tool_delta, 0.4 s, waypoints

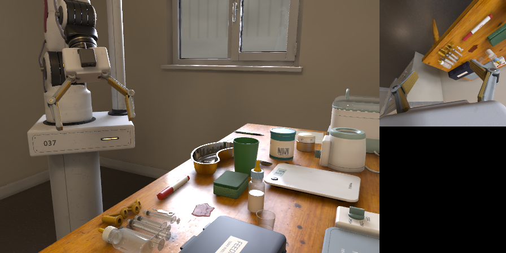R -205 146 652, 25 87 -43, 90 -5 43, 144. Camera 333, 0 23 97, 100 0 0

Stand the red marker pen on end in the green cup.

R505514505500505506460
